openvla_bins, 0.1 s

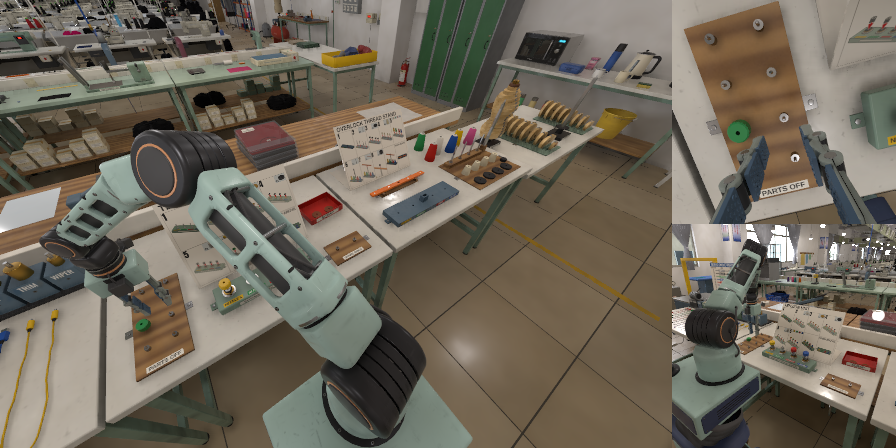R -500 219 655, 0 70 72, 83 -40 39, 41. Base. Camera 725, 0 -70 -71

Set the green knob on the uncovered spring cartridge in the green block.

114 138 129 128 128 128 75 128 128 128
